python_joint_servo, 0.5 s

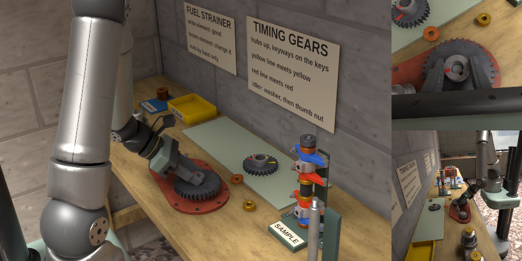R joints -31 23 25 139 -82 59 -24, 376 184 55, 64 -38 -67, -51 -86 0, 37. Torso joints 486. Camera -61 -683 701, 40 78 -47, 87 -49 -8
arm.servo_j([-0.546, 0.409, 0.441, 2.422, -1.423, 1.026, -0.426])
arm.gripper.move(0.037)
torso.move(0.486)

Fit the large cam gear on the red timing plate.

arm.servo_j([-0.551, 0.446, 0.439, 2.424, -1.454, 1.033, -0.381])
arm.gripper.move(0.027)
